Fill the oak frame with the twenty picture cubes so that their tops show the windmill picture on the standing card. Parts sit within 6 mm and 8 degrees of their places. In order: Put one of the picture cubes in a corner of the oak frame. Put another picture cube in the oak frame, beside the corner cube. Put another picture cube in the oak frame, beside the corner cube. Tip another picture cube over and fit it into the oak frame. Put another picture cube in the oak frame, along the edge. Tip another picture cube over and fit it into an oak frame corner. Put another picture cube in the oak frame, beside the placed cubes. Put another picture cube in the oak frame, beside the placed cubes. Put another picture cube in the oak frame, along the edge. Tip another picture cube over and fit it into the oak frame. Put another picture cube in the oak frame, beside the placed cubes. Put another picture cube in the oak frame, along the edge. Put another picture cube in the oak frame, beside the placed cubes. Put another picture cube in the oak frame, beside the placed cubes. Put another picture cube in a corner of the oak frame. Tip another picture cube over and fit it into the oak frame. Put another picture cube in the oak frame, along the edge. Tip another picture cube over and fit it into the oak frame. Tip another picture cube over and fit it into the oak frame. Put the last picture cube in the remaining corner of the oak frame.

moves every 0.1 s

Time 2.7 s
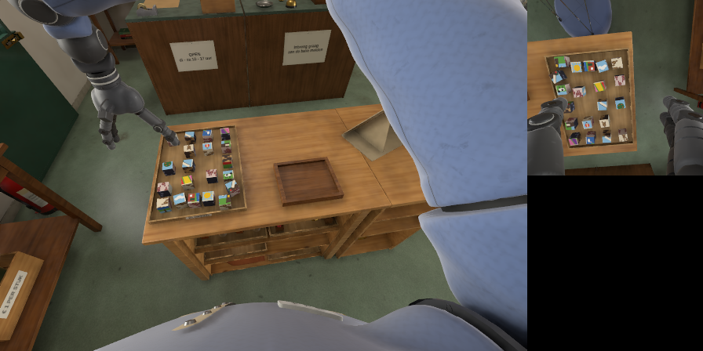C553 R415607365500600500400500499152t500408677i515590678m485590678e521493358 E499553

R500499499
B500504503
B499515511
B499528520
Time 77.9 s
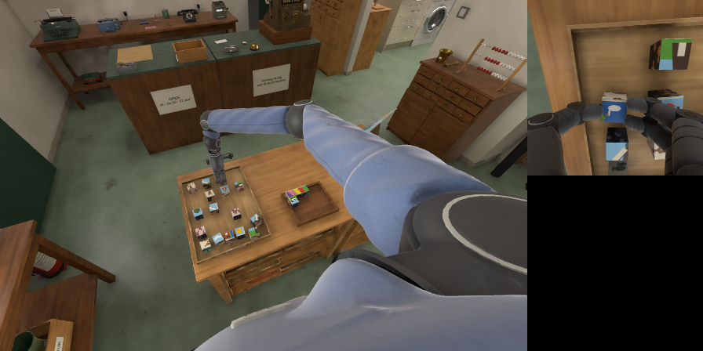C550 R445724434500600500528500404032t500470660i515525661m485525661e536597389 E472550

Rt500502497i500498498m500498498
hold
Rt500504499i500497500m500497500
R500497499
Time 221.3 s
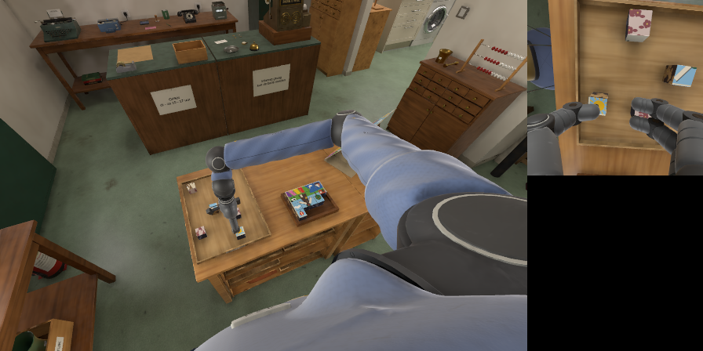C550 R464712362500600500460500592045t500466659i515533661m485533660e566604387 E472550

R439502487500499500500e426467516
R441505489e431475508
R450510491e448496498
R462513492
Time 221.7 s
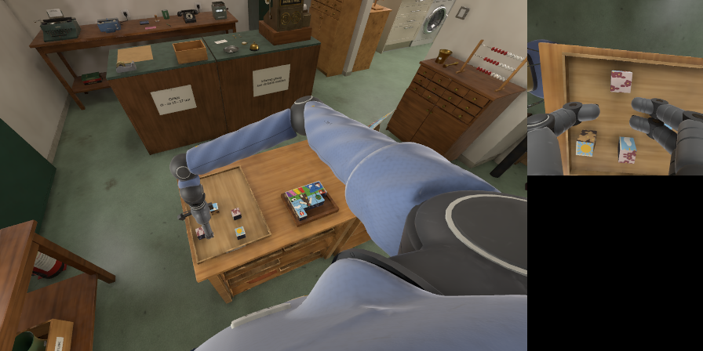C550 R440715357501600500459500591045t500466659i515533661m485533660e536595390 E472550

R476511494
R488506496
R496503498
R498501498
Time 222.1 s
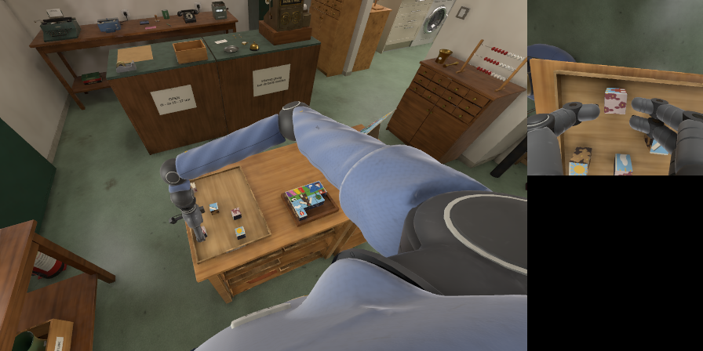C550 R432719356500600500459500591045t500466659i515533661m485533660e529598388 E472550

hold
hold
hold
hold
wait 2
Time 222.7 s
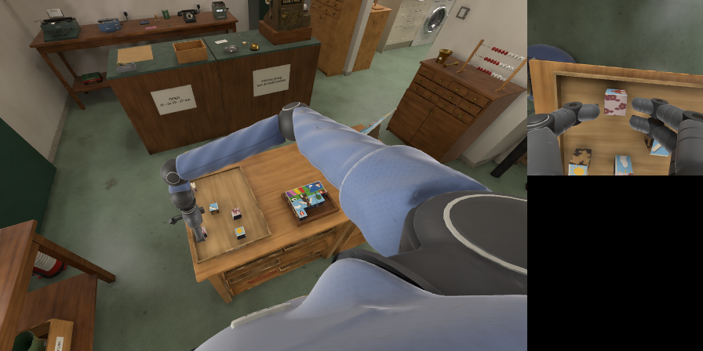C550 R432719356500600500459500591045t500466659i515533661m485533660e529599388 E472550

R500499499
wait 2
R500507500
R501513500
R501512499
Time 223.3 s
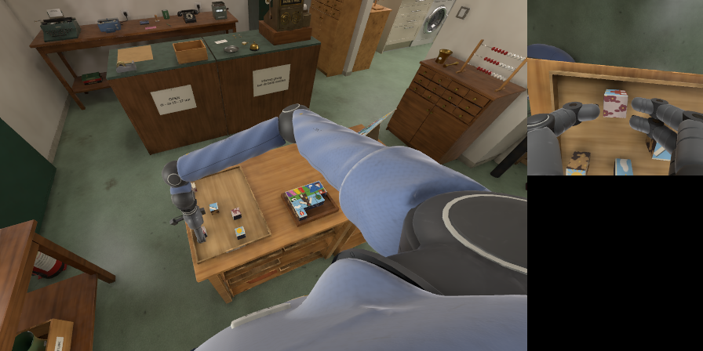C550 R432722356500600500459500591045t500466659i515533661m485533660e529601387 E472550

R500507499500500500500
hold
R499500498
hold
